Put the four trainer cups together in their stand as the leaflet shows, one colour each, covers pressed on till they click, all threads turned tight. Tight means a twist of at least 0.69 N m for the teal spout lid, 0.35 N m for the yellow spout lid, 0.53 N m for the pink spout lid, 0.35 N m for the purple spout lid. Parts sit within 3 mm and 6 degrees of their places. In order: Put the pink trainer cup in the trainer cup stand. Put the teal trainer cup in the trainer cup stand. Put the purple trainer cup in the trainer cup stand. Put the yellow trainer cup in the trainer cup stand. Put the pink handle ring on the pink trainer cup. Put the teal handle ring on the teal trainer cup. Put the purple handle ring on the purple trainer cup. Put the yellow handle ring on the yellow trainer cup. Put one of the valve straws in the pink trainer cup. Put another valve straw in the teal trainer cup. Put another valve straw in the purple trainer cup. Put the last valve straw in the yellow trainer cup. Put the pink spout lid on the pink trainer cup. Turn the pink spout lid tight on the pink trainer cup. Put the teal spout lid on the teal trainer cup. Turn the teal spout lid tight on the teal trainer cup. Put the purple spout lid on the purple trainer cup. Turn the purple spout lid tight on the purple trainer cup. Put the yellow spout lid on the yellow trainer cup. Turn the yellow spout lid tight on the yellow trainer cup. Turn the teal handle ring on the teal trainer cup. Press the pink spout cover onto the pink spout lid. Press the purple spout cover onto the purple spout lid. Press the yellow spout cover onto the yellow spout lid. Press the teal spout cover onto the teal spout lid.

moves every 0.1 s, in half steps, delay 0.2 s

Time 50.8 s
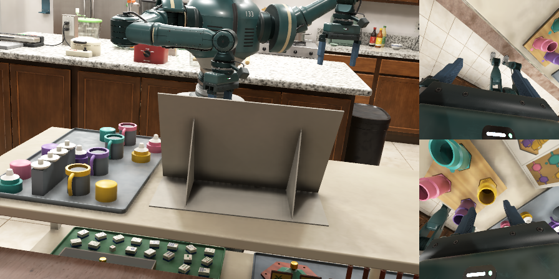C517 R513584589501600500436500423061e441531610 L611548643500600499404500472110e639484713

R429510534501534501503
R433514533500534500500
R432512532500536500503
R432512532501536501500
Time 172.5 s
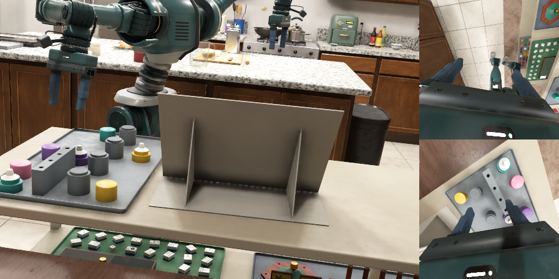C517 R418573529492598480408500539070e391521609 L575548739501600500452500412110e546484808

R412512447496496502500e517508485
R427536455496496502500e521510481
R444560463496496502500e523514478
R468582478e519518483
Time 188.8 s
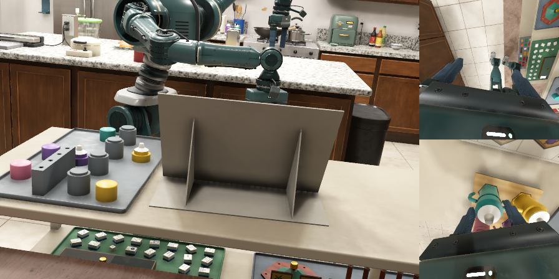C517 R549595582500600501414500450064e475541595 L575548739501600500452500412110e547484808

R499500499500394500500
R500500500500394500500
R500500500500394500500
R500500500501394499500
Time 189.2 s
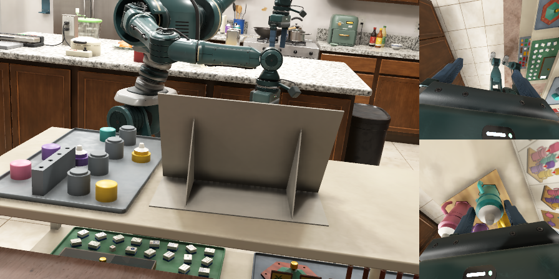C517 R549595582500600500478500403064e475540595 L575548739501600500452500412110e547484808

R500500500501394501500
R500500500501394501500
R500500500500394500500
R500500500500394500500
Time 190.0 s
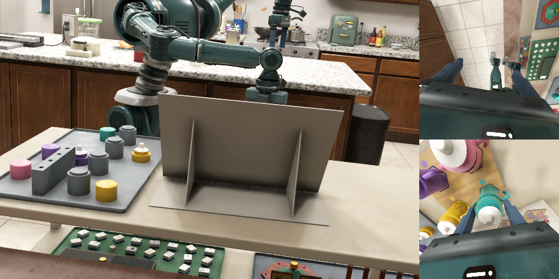C517 R549595582500600500599500483064e474538594 L575548739501600500452500412110e547484808

R500500500501394501500
R500500500500394500500
R500500500500394500500
R500500500500410500500
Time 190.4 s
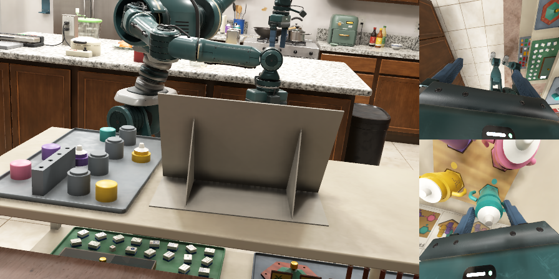C517 R549595582500600500580500561064e475538594 L575548739501600500452500412110e547484808

R500500500500432500500
R500500500500460500500
hold
R500500500500498500500
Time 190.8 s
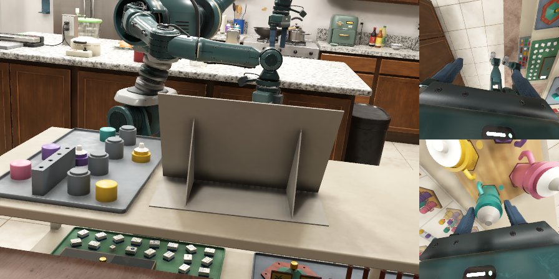C517 R549595582500600500538500592064e474537594 L575548739501600500452500412110e547484808

R500500500500500500460
R500500500500500500460
R500500500500500500460
R500500500500500500490
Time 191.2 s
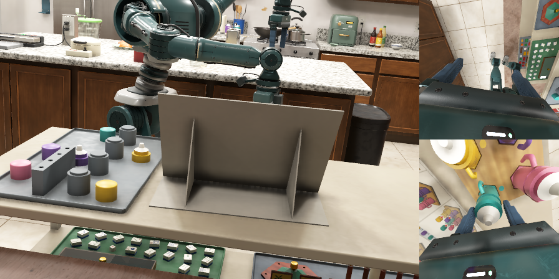C517 R549595582500600500537500593054e474537594 L575548739501600500452500412110e547484808

R500500500500500500490
R500500500500500500490
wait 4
R500502500500510500500
R500504500500534500500
R500506500500558500500
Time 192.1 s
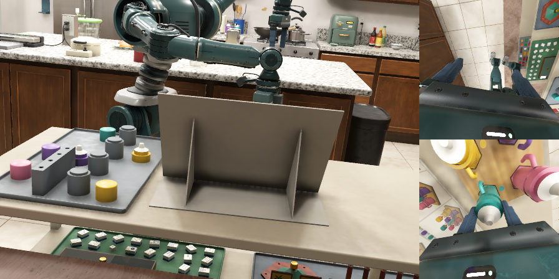C517 R549595582500600500540500592054e474537594 L575548739501600500452500412110e547484808

R500508500500576500500
R500508500500588500500
R500506500500592500500
R500506500500592500500
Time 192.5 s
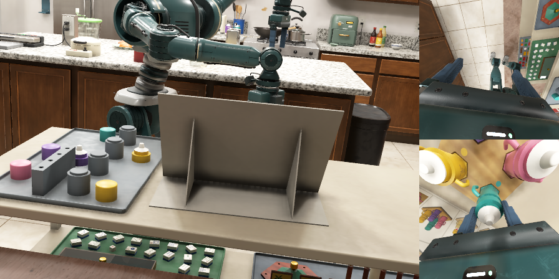C517 R549595582501600500582499558054e475538594 L575548739501600500452500412110e547484808

R499506501500592500500
R499506501500594500500
R500506500501594501500
R500506500501592501500
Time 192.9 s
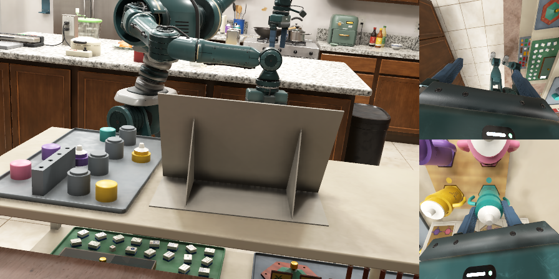C517 R549596582501600500600499491054e474539594 L575548739501600500452500412110e547484808

R500506503500592500500
R500506503500592500500
R499508501501594501500
R499508501501594501500
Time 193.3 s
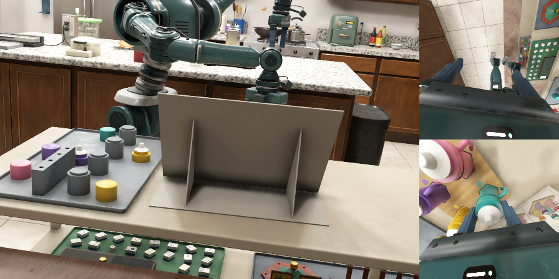C517 R549596582501600500570499429054e474539595 L575548739501600500452500412110e547484808

R500506503500592500500
R500508503500592500500
R500508503501594501500
R500506503501594501500
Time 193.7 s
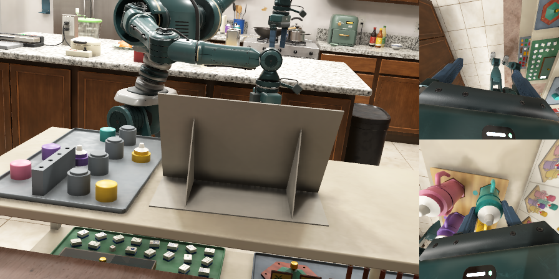C517 R549596582501600500507500400054e475540595 L575548739501600500452500412110e547484808

R500506503500592500500
R500506503501592499500
R499506501501592499500
R500508503500592500500
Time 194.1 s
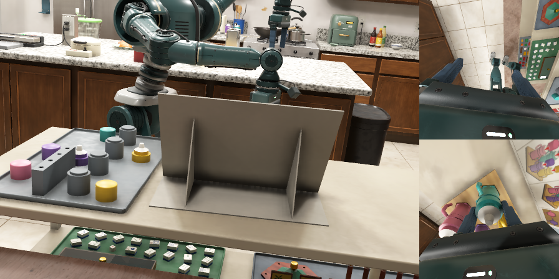C517 R549596582500600500440500420054e475541595 L575548739501600500452500412110e547484808

R500506503501594501500
R501506501501594499500
R500506503501592499500
R500506503501592499500
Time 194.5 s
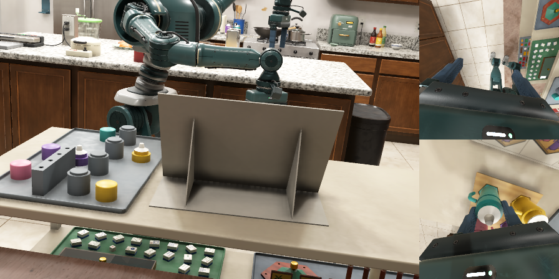C517 R549596582500600500402500478054e475542595 L575548739501600500452500412110e547484808

R501506501500594500500
R501506501500594500500
R501508501501594499500
R501506501501592499500
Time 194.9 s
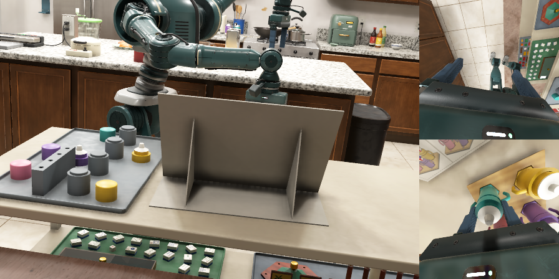C517 R549596582500600500412500547054e475544596 L575548739501600500452500412110e547484808

R501506501500592500500
R501506501500586500500
R501506501500574500500
R501506501500552500500
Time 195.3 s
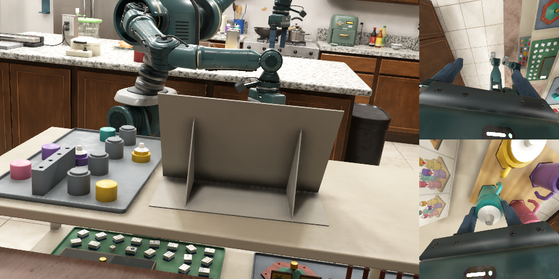C517 R549596582500600500462500592054e475545596 L575548739501600500452500412110e547484808

R501506501500524500500
hold
hold
R500500500
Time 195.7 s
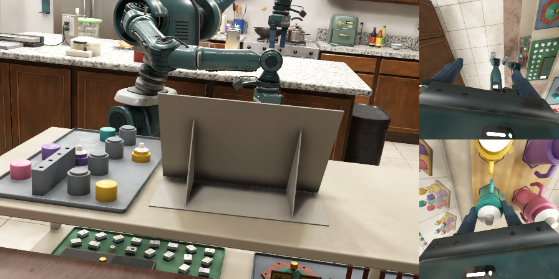C517 R549596582500600500484500599054e475545596 L575548739501600500452500412110e547484808

hold
hold
hold
R500500500500500500511
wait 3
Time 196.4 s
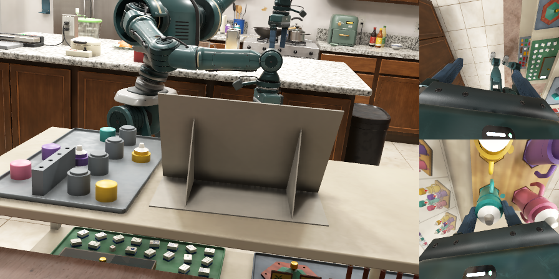C517 R549596582500600500484500599063e475545596 L575548739501600500452500412110e547484808

hold
R500502500500482500500
R501506501500458500500
R501504501500430500500
R500502500500406500500
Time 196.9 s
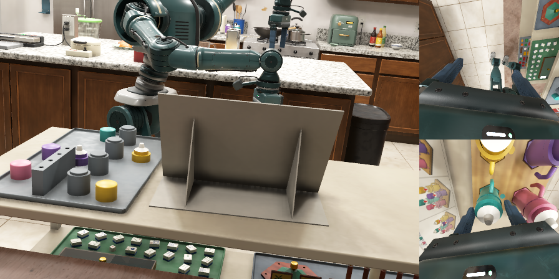C517 R549597582500600500474500597065e475545596 L575548739501600500452500412110e547484808

R499500499500396500500
R500500500500394500500
R500500500501394501500
R500500500501394501500
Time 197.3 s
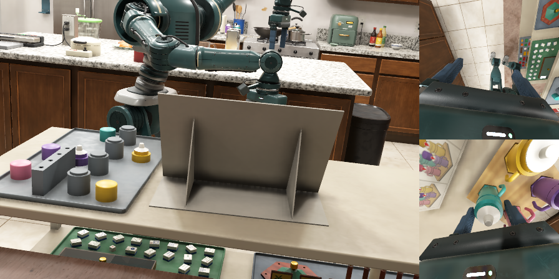C517 R549597582500600500417500556065e475544596 L575548739501600500452500412110e547484808

R500500500500392500500
R500500500500392500500
R500500500500394500500
R500500500501394499500
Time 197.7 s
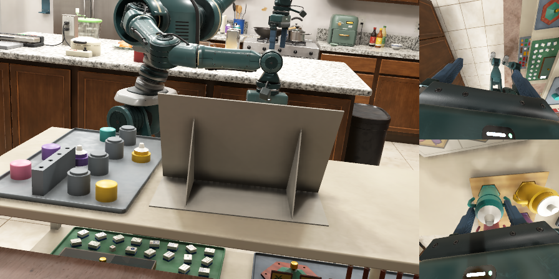C517 R549597582500600500403500477065e475543596 L575548739501600500452500412110e547484808

R499500499500394500500
R499500499500394500500
R500500500500392500500
R500500500500392500500
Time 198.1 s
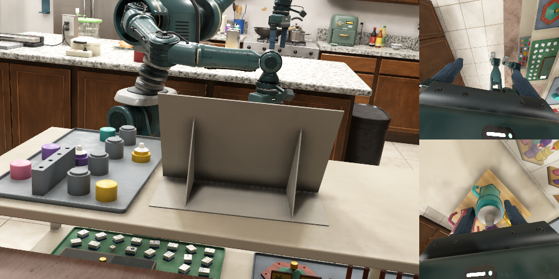C517 R549597582500600500450500414065e475542595 L575548739501600500452500412110e547484808

R501500501501408501500
R501500501501428501500
R500502500500456500500
hold
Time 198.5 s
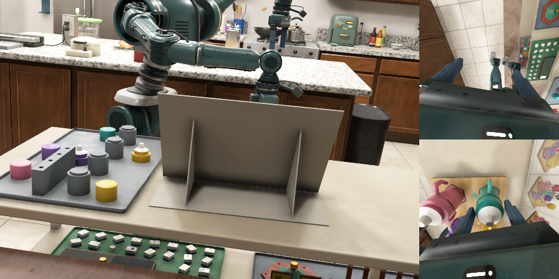C517 R549597582500600501521501402065e475541595 L575548739501600500452500412110e547484808

R499500499500498500500
R500500500500500500460
R500500500500500500460
R500500500500500500460
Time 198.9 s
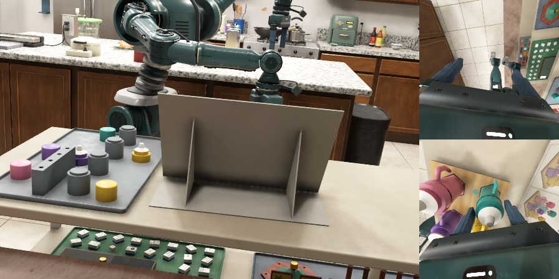C517 R549597582500600500534500406064e475541595 L575548739501600500452500412110e547484808

R500500500500500500490
R500500500500500500490
R500500500500500500490
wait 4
R500500500500508500500
R500502500500528500500
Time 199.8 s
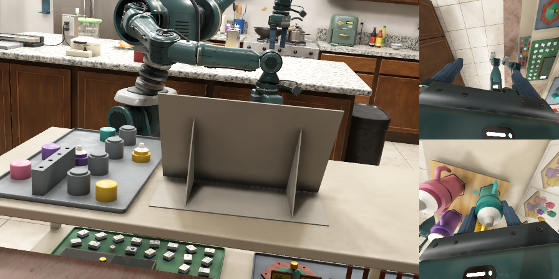C517 R549597582500600500534500406053e475541595 L575548739501600500452500412110e547484808

R499506501500552500500
R499508501500574500500
R499508501500588500500
R500508500500594500500
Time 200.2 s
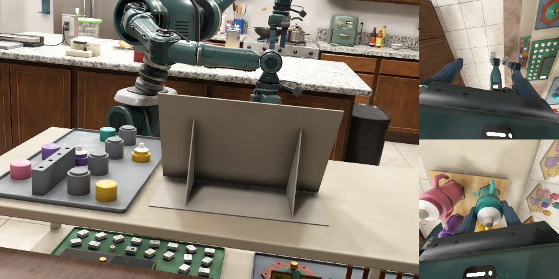C517 R549597582500600500506500400053e475541595 L575548739501600500452500412110e547484808

R499508501500594500500
R499508501500594500500
R500508503501596501500
R500506503501598501500
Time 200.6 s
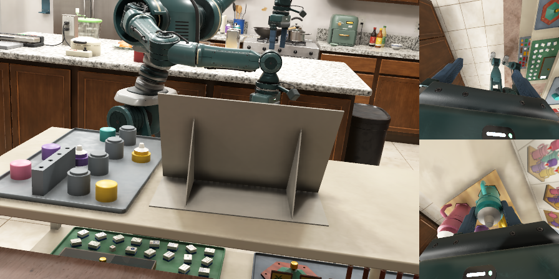C517 R549597582501600500441500420053e475542595 L575548739501600500452500412110e547484808

R500506503500596500500
R500508503500572500500
R500508503503544500500
R500508503503528500500
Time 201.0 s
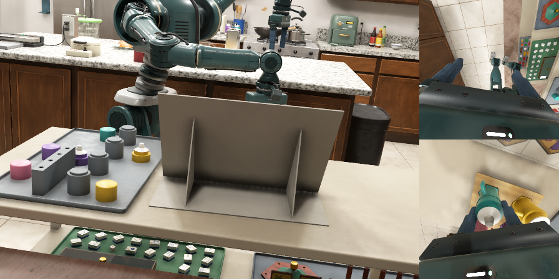C517 R549597582500600500403500475053e475543596 L575548739501600500452500412110e547484808

R500506503501524501500
R500506503501524501500
R500506503500524500500
R500508503501524499500
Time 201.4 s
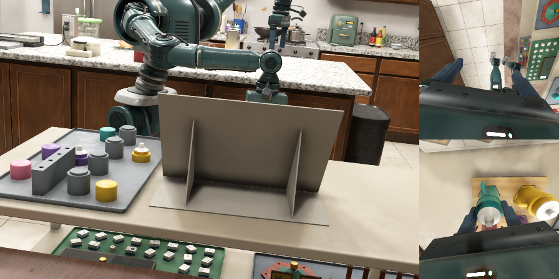C517 R549597582500600500400500496053e475544596 L575548739501600500452500412110e547484808

R500506503503528500500
R501506501501530501500
R500506503501530501500
R500506503501524499500
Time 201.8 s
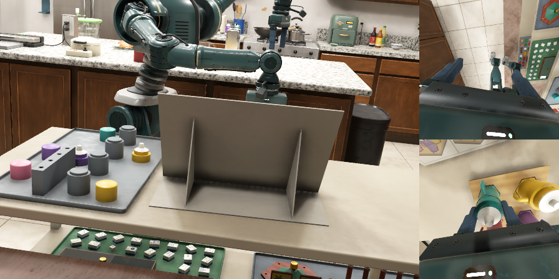C517 R549597582500600500401500514053e475544596 L575548739501600500452500412110e547484808

R500506503501516499500
R501506501501514501500
R501506501501512501500
R500508503500512500500
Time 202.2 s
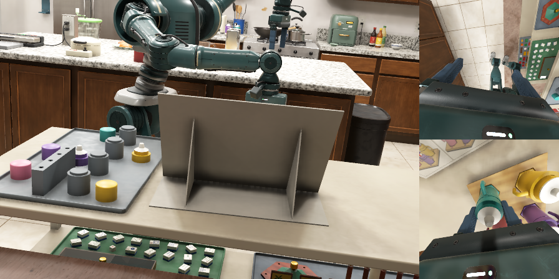C517 R549597582500600500404500528053e475544596 L575548739501600500452500412110e547484808

R500506503500512500500
R500506503501518499500
R501508501501524499500
R501508501501522501500
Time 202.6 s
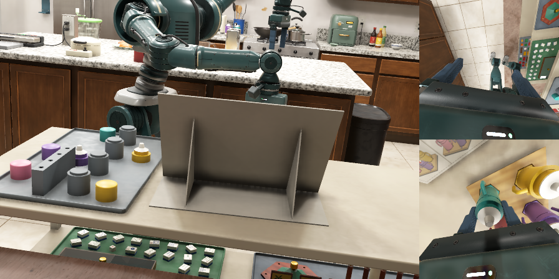C517 R549597582500600500406500535053e475544596 L575548739501600500452500412110e547484808

R501506501501518501500
R500506503500516500500
R500506503500514500500
R501508501501514499500
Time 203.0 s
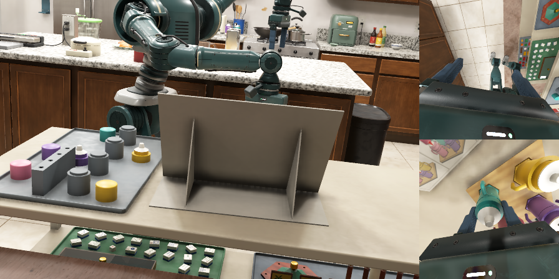C517 R549597582500600500412500547053e475544596 L575548739501600500452500412110e547484808

R500500500500498500500
hold
hold
hold
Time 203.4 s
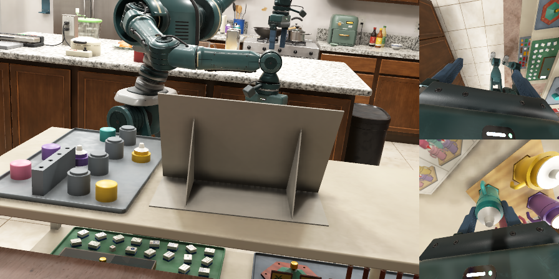C517 R549597582500600500412500548053e475544596 L575548739501600500452500412110e547484808

hold
R500500500500500500514
hold
hold
hold
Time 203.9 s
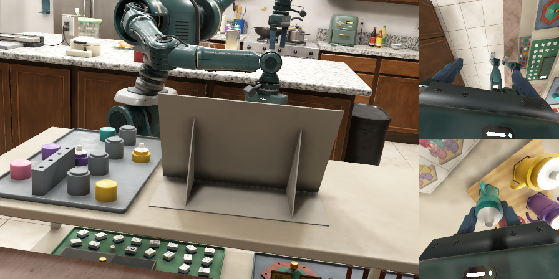C517 R549597582500600500412500548060e475544596 L575548739501600500452500412110e547484808

hold
hold
R500472500
R500440500
R500416500
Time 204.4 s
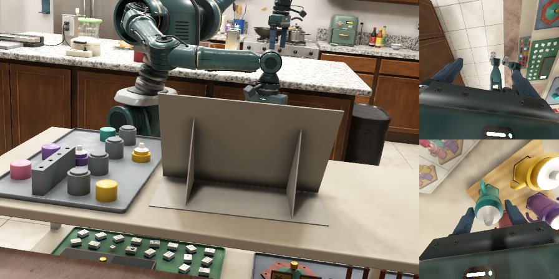C517 R549597582500600500412500548067e475544596 L575548739501600500452500412110e547484808

R494406500500498500500
R472420498500492500500
R448448494500486500500
R428480492501476501500
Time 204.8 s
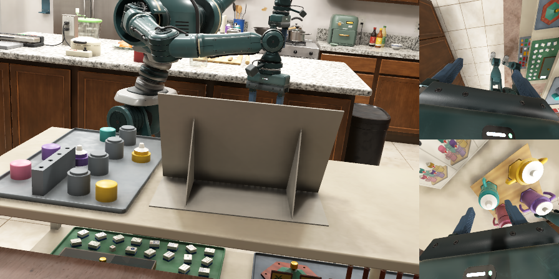C517 R548578582501600500412501547067e473536594 L575548739501600500452500412110e547484808

R419502492501468501500
R426514493501464501500
R438516493501464501500
R443514493501464501500
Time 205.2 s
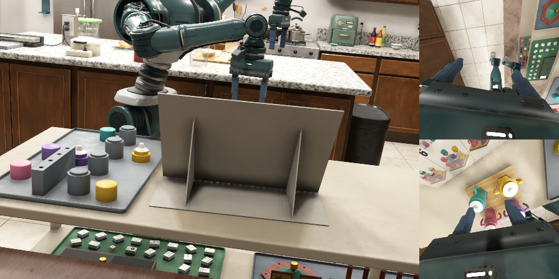C517 R532574580501600500404501528067e457536589 L575548739501600500452500412110e547484808

R445514494500464500500
R446512496500464500500
R448512494501464501500
R448514494501464501500
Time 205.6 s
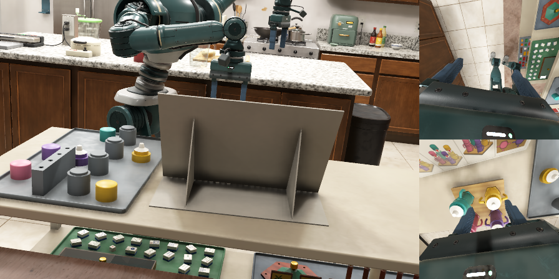C517 R519578579501600500400501500067e444536588 L575548739501600500452500412110e547484808

R445514494500464500500
R445512494500464500500
R448512494501464501503
R448514494501464501500
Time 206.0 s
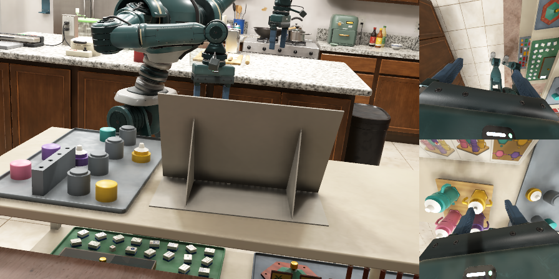C517 R507581578501600500404500472067e431534589 L575548739501600500452500412110e547484808

R448514494500464500500
R445512494500464500500
R445512494500464500500
R446514496500464500500
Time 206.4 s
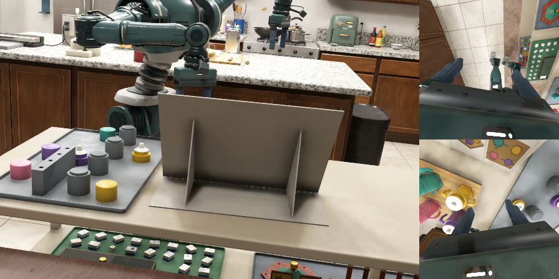C517 R495584576500600500416500446070e419531591 L575548739501600500452500412110e547484808

R446514496501464501500
R446512493501462501500
R446512493500462500500
R446514496500464500500
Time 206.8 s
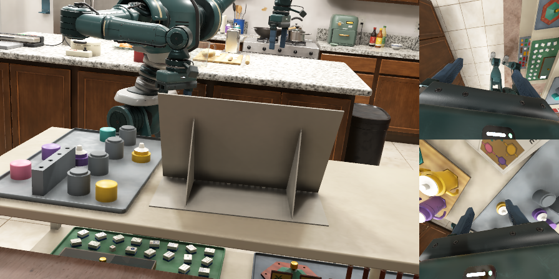C517 R483586575500600500434500425070e409526596 L575548739501600500452500412110e547484808

R446514496500464500500
R446512493500464500500
R445512494501464501500
R446512496501464501500e468484525
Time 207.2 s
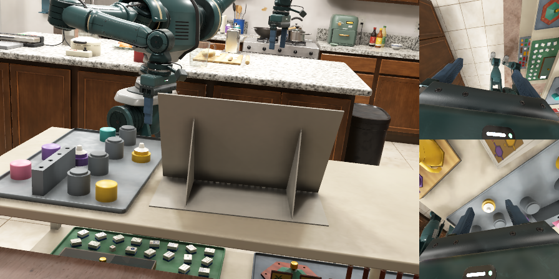C517 R471589574500600500458500409070e400520601 L575548739501600500452500412110e547484808

R448512494500464500500
R448512494500464500500
R445514494500464500500
R445514494500462500500
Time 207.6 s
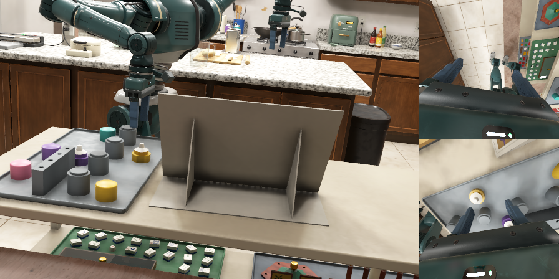C517 R459592573500600500485500401070e394516607 L575548739501600500452500412110e547483808

R445514494500462500500
R439514495500464500500
R430516492500466500503
R418520491500468500500e474490533
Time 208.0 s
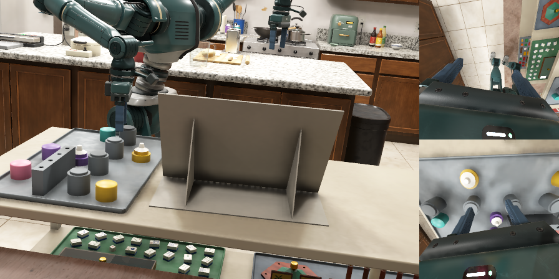C517 R446595571500600500513500401070e389512613 L575548739501600500452500412110e547483808

R409524491501472501500e473494535
R419522492500482500500
R439520495
R467518497
